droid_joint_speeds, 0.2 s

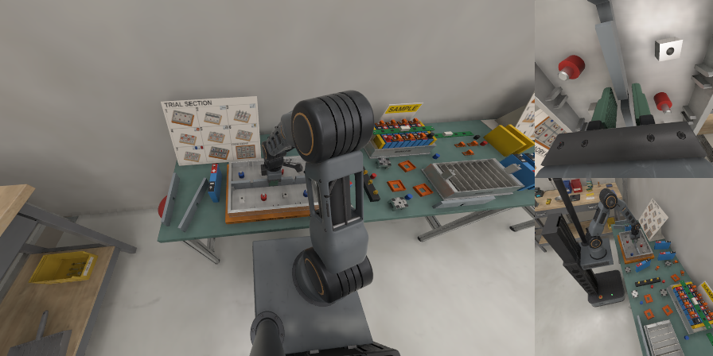R joints -15 27 120 -1 34 105, 434 99 80, 0 -1 -100, -100 -1 0, 26. Torso joints 522. Base. Head -5 56. Camera 11 160 718, 56 -5 -83, -9 -100 0

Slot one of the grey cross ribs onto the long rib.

[0.00, 0.00, 0.00, 0.00, 0.00, 0.00, 0.58, 0.000, 0.000, 0.000, 0.00, 0.00, 0.00]
